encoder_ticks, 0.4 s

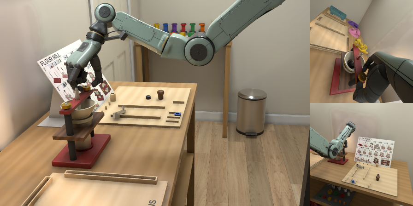R joints -39 41 75 31 -94 -51, 524 508 195, 0 0 -100, -14 99 0, 22, tips 22 27 129, 23 84 131, 8 52 89, -13 49 80. Torso joints 741. Base. Camera -524 1048 582, 73 -58 -36, -63 -77 -3
1603,2509,2902,2399,981,1469,22,22,27,129,23,84,131,8,52,89,-13,49,80,741,0,0,2048

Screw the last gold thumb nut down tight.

1609,2560,2792,2447,959,1327,21,22,27,128,22,84,131,8,52,90,-13,49,80,741,0,0,2048
